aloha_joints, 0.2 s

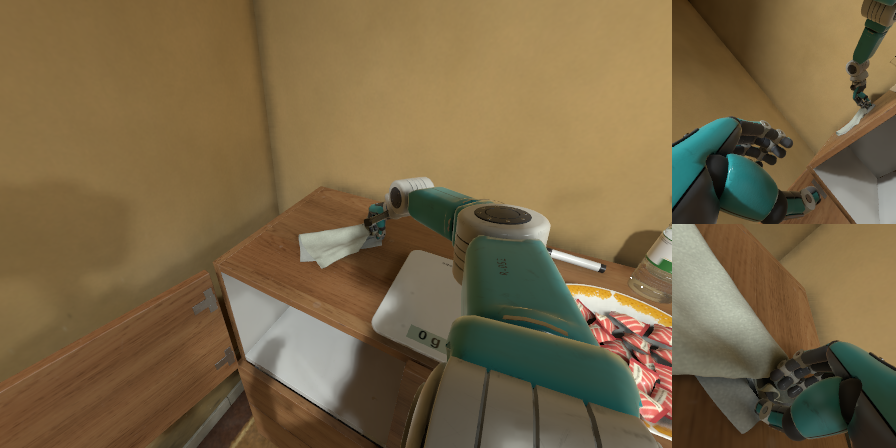R joints -3 83 2 50 92 -35 -2, 283 -571 819, 8 -7 -99, 76 -64 11, 16, tips 10 18 82, 14 43 83, 2 43 82, -8 44 80, -18 46 72. L joints 52 56 -77 118 7 19 58, 290 -9 860, 8 -82 -56, -26 52 -81, 34, tips 10 -9 82, 14 -53 83, 2 -53 83, -8 -54 80, -18 -55 72. Torso joints 268. Head -60 33. Camera 98 -79 1178, 42 -73 -55, -87 -50 0
[0.914, 0.971, -1.349, 2.058, 0.124, 0.333, 1.013, 0.54, 0.010, -0.009, 0.082, 0.014, -0.053, 0.083, 0.002, -0.053, 0.083, -0.008, -0.054, 0.080, -0.018, -0.055, 0.072, -0.057, 1.450, 0.032, 0.869, 1.600, -0.619, -0.034, 0.25, 0.010, 0.018, 0.082, 0.014, 0.043, 0.083, 0.002, 0.043, 0.082, -0.008, 0.044, 0.080, -0.018, 0.046, 0.072, 0.268, -1.046, 0.576]

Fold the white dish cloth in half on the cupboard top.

[0.914, 0.971, -1.349, 2.058, 0.124, 0.333, 1.013, 0.55, 0.010, -0.009, 0.082, 0.014, -0.053, 0.083, 0.002, -0.053, 0.083, -0.008, -0.053, 0.080, -0.018, -0.055, 0.072, -0.057, 1.450, 0.032, 0.869, 1.600, -0.619, -0.034, 0.12, 0.010, 0.023, 0.081, 0.014, 0.040, 0.082, 0.002, 0.041, 0.082, -0.008, 0.039, 0.080, -0.018, 0.040, 0.072, 0.268, -1.046, 0.577]
